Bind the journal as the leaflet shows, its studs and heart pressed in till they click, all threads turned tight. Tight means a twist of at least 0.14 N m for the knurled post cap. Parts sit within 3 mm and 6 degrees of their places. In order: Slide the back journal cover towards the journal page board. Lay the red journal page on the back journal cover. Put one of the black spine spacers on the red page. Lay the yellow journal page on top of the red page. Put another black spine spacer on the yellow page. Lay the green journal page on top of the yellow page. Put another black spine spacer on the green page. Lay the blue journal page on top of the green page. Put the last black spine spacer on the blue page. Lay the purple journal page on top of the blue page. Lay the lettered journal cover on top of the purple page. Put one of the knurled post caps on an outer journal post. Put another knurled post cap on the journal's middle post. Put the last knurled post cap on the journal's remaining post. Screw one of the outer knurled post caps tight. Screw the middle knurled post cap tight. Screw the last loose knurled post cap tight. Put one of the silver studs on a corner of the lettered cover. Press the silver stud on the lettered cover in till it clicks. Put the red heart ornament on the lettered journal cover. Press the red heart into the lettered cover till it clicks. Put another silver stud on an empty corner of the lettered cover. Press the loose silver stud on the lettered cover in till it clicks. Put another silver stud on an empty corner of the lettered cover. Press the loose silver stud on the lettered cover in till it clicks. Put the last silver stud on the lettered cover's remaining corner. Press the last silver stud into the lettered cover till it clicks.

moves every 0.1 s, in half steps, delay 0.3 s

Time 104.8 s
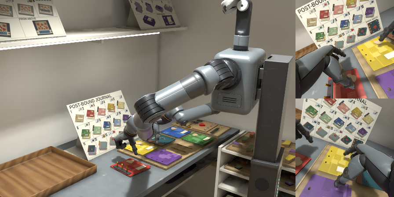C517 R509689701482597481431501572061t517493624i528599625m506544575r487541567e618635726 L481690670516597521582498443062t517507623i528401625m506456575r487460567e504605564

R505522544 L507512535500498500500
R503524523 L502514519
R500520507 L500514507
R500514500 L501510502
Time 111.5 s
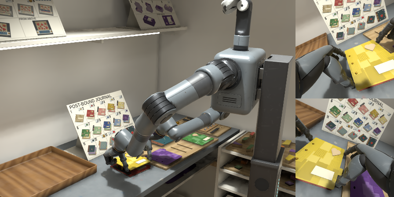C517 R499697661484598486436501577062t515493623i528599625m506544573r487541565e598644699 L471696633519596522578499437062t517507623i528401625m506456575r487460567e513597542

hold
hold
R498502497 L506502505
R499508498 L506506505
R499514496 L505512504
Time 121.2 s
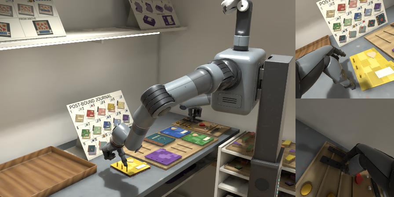C517 R579700812503600503572496569000t517537623i524554625m506544569r487541560e623630732 L470689631519596522577499437064t517508623i529399625m506456575r487460567e512590540

R502506499m500500497r500501498 L494500495
R502502499 L485502486
R502492499 L470504470498498501500
R502480499 L456504455
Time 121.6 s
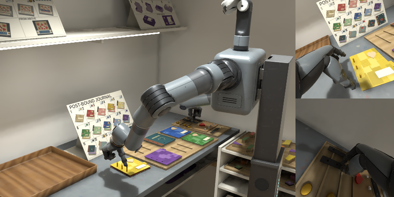C517 R579700812503600503572496569000t517537623i524554625m506544566r487542558e623630732 L469689631519596521577499437064t517508623i529399625m506456575r487460567e512590540

R496464495500498500500e518490507 L444504442500500503500
R492458486500494500500e525490506 L438506434500498503500
R483460470500486500500e532494499 L441506439497498502500
R475468457500478500500 L451504452
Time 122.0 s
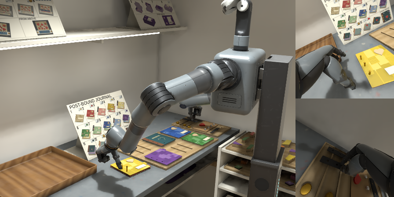C517 R579696812503600503572496570000t517537623i524554625m506544564r486542556e626629733 L461690622518596521578499437064t517508623i529399625m506456575r487460567e511587540

R464482442500472500500 L465502464
R455494431499466498500 L480502477
R453498425499462498500 L490502490500500503500
R454498422500462500500e526502488
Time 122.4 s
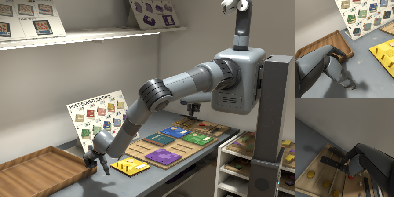C517 R575689805502600504563496578000t517537623i524554625m506544564r486542556e631628732 L451691612517597520578499438064t517508623i529399625m506456575r487460567e510585541

R454500422500462500500e522500493
R452500423500462500500e515500494 L500498500
R452500423498462501500e512500493
R453500425498462501500e509500496
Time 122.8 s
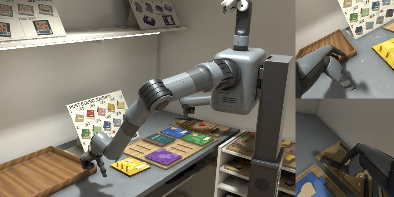C517 R564689786502600505536495593000t517537623i524554625m506544564r486542556e638629729 L449691610516597520578500438064t517508623i529399625m506456575r487460567e510586542

R453500425500462500500e503502498
R453500425500462500500e499502498
R452498423500462500500e497502500
R452500423498462501500e493502500
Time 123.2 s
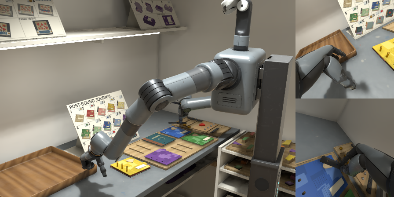C517 R553689770501600505508495600000t517537623i524554625m506544564r486542556e640630728 L449691610516597520578500438064t517508623i529399625m506456575r487460567e510586541

R453500425498462501500e490502500
R453500425498462501500e487502502
R452498423500462500500e482504503
R453498425500462500500e478506501
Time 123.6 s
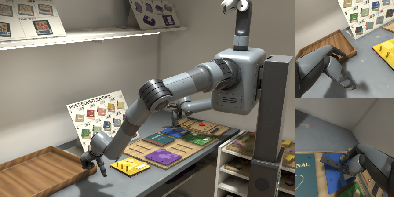C517 R543689754499600505479495598000t517537623i524554625m506544564r486542556e639630728 L449691610516597520578500438064t517508623i529399625m506456575r487460567e510585541

R452498423498462501500e477506500
R452500423498462501500e474506502
R453500425500462500500e471506502
R453500425500462500500e468506501
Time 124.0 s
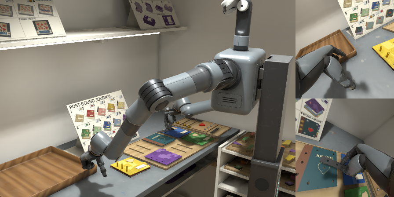C517 R532688737498600504452495588000t517537623i524554625m506544564r486542556e634631728 L449691610516597520578500438064t517508623i529399625m506456575r487460567e510585541

R453498425498462501500e466506501
R454500427498464501500e464506499
R453500425500462500500e459506499
R452498426500462500500e456504498
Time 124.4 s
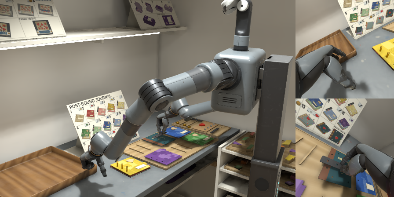C517 R522688721497600504430495571000t517537623i524554625m506544564r486542556e627633728 L449691610516597520578500438064t517508623i529399625m506456575r487460567e510586541

R452498426498462501500e455504497
R453498425498462501500e452502496
R453498425500462500500
R453498425500462500500
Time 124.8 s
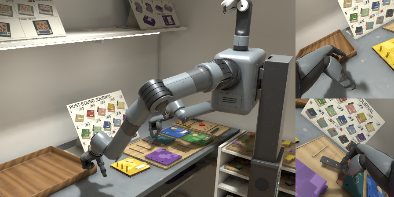C517 R511688704496600503413496548000t517537623i524554625m506544564r486542556e618634728 L449691610516597520578500438064t517508623i529399625m506456575r487460567e510585541

R453500425497462500500
R453500425497462500500
R453498425500464500500
R452498423500462500500e436488488
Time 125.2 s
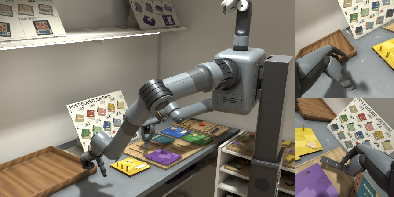C517 R502688690496600502403496525000t517537623i524554625m506544564r486542556e609634727 L449691610516597520578500438064t517508623i529399625m506456575r487460567e510586541

R453498425500462500500e433482488
R453498428498462501500e434482482
R453498425498462501500e433480478
R453498425498462501500
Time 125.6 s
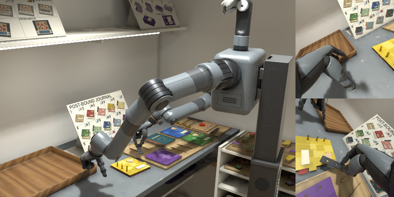C517 R490688671497600501400497493000t516537623i524554625m506544564r486542556e592632723 L449691610516597520578500438064t517508623i529399625m506456575r487460567e510585541

R453498425500462500500
R452498426500464500500
R455502431498466501500
R463506441498470501500
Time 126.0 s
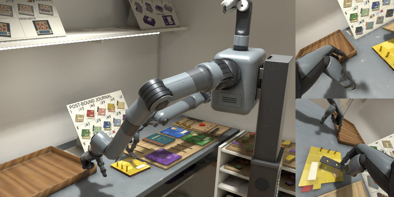C517 R480688655497600500406497465000t516537623i524554625m506544564r486542556e577627717 L449691610516597520578500438064t517508623i529399625m506456575r487460567e510586541

R474510459500478500500
R482510473500486500500
R492510486
R498510497
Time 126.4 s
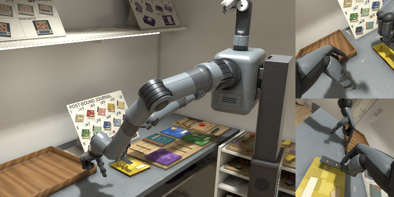C517 R472689642497600499416497445000t516537623i524554625m506544564r486542556e565621708 L448691610516597520578500438064t517508623i529399625m506456575r487460567e510585541

R500506500498500501500
hold
hold
hold
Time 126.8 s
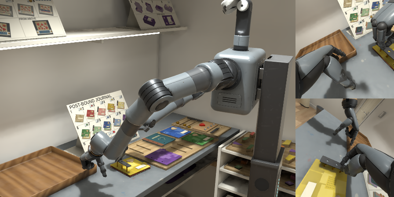C517 R471691641497600498418496443000t516537623i524554625m506544564r486542556e563621705 L449691610516597520578500438064t517508623i529399625m506456575r487460567e510585542

hold
R500500503499500498500
R499502506498498497500
R500506507499498496500
R501508504499498496500
R501510502
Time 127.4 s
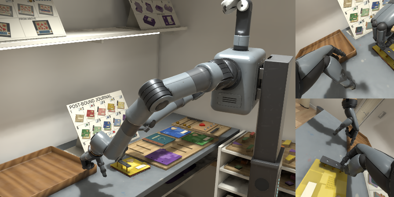C517 R471691641497600498418496443000t516537623i524554625m506544564r486542556e563621705 L449691610516597520578500438064t517508623i529399625m506456575r487460567e510585542

R501510502
R500508500
R500504500
R500502500
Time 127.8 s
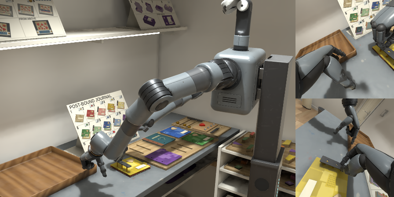C517 R471693642500600497419498442000t516537623i524554625m506544564r486542556e563620705 L449691610516597520578500438064t517508623i529399625m506456575r487460567e510586542

hold
hold
hold
R500504500
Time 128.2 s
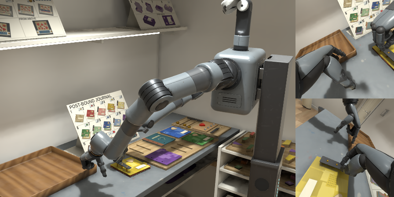C517 R471694642500600497419498442000t516537623i524554625m506544564r486542556e562620704 L449691610516597520578500438064t517508623i529399625m506456575r487460567e510585542

R500510500
R500520500
R503528500
R504534502
R502538503t502514496i499488495m500501499r500501500
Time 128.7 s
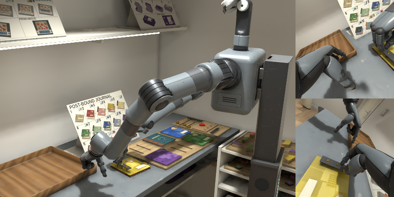C517 R471695642499600496419497442000t516537623i524553625m506544564r486542556e562621704 L449691610516597520578500438064t517508623i529399625m506456575r487460567e510585542

Rt502509497i500494497m500500502r500500502
Rt501499499i500505499m500500506r500498506
Rt501493500i501512500m500497508r500499507
Rt501492500i501514501m500499508r500499505
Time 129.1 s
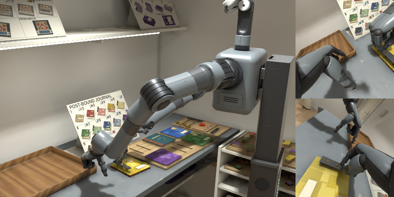C517 R470695641498600496419496442000t516535624i524552624m506544564r486543556e562621702 L449691610516597520578500438064t517508623i529399625m506456575r487460567e510586542

Rt501491501i501515502m500501506r500499505
Rt500495501i500506502r500499504
Rt500499500i500501500
Ri500498500
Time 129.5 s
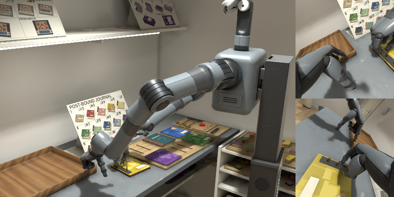C517 R471700642500600497419498442007t517529623i525563624m506542573r487541563e562621702 L449691610516597520578500438064t517508623i529399625m506456575r487460567e510586542

R503498500t500501500
hold
hold
hold
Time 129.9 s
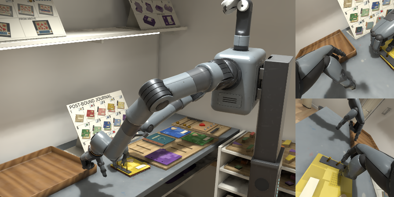C517 R471700642500600497419498442011t517527623i525566625m506544575r487540567e563622701 L449691610516597520578500438064t517508623i529399625m506456575r487460567e510585541

R500494500
R501484502t500497500i500503500 L503496500t500499501i500502500
R501472502t500491500i501509500 L501494502i500500499
R500464500t500486500i501514500 L500492500i500499499
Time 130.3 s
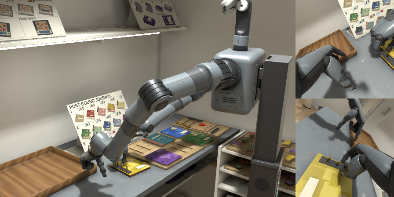C517 R471700642500600497419498442011t517527624i525566625m506544575r487540567e563622701 L448691610516597520578500438064t517508623i529399625m506456575r487460567e510585541

R500458500t500483500i502517500 L500490500i500500499
R500458500t500482500i502517500 L500490500i500501500
R500468500t500481500i502518500e495486516 L503494500
R502482499t500484500i501515500 L501496502
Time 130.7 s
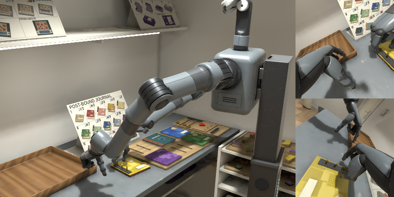C517 R471692642500600497419498442030t517514624i526579625m506544575r487540567e563620705 L448690610516597520578500438063t517507624i529399624m506456575r487460567e510584541

R502492499i501509500
hold
hold
hold
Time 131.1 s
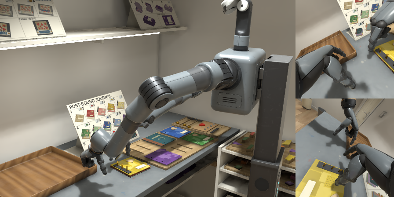C517 R471688642500600497419498442061t516494624i528599625m506544575r487540567e562618707 L449689610516597520578500438062t517507624i528401625m506456575r487460567e510583541

B501500495
B502500481
R500500503 B504500462
L499500506 B505500450
R499502508 B505500451
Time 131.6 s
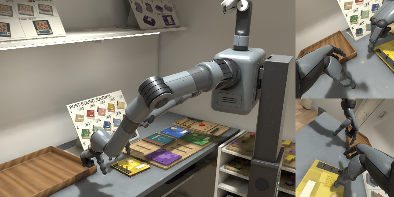C517 R471687642500600497418498442062t517493624i528599625m506544575r487540567e562618708 L448689611516597520578500437062t517507624i528401625m506456575r487460567e509583541

B504500464
B502500484
R503498490 L503498490
hold
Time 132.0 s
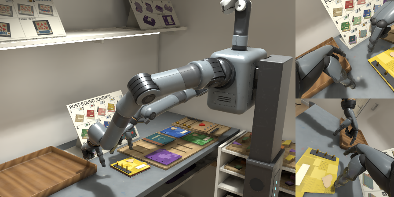C517 R473688664499600497411498454062t517493624i528599625m506544575r487540567e573618715 L446689636519597517568499427062t517507624i528401625m506456575r487460567e496583559

R499498496 L499500496
hold
hold
hold
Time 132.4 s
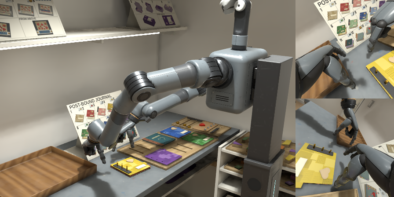C517 R473688664499600497411498455062t517493624i528599625m506544575r487540567e573618715 L446689636519597517567500426062t517507624i528401625m506456575r487460567e496583559

R502500499
hold
hold
R509500508500502500500 L508500507
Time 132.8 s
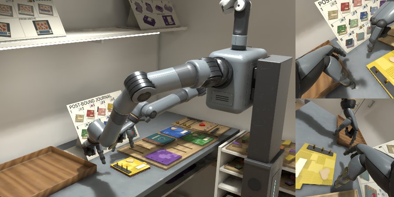C517 R473688665499600497411498455062t517493624i528599625m506544575r487540567e573618715 L446689637519597517568499426062t517507624i528401625m506456575r487460567e496583559

R519500516498506501500 L519500516
R537500529497510500500 L538500527500498500500
R554500542497516500500 L553500537500496500500
R571500554496520501500 L569500548500496500500
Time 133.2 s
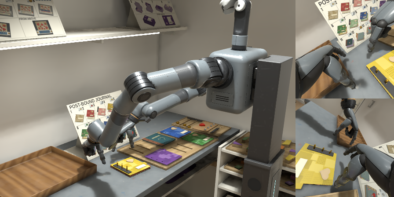C517 R474688665499600497410498456062t517493624i528599625m506544575r487540567e574619716 L447689637519597517568500426062t517507624i528401625m506456575r487460567e496583559

R583500563494524499500 L582500558500496500500
R586502568494526499500 L586502563500494500500
R588502569494526499500 L586502563500494500500e505534506
R589502568494526499500 L587502562500496500500e501532514
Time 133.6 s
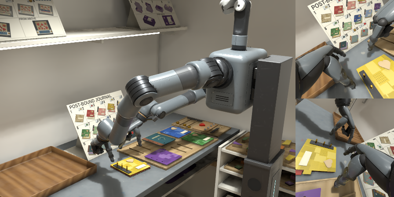C517 R487688675498600494405496468062t517493624i528599625m506544575r487540567e593625727 L460689646519597517569500428062t517507624i528401625m506456575r487460567e499589556

R589502568494526499500 L587502565500496500500e502540519
R589502568494526499500 L588502564499494498500
R589502568494526499500e603482517 L587500562500494500500
R588502569494526499500 L587502562500496500500
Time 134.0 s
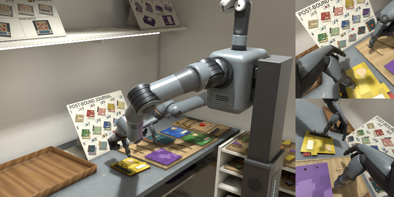C517 R506688690496600491401495488062t517493624i528599625m506544575r487540567e616627734 L478689660518597518572500431062t517507624i528401625m506456575r487460567e499597558

R588502569494526499500 L586502563500496500500
R589504568494526499500 L587502565500494500500e505552554
R588502566494526499500 L586502563500494500500e507550560
R588502569494526499500 L588502564500496500500e513552563
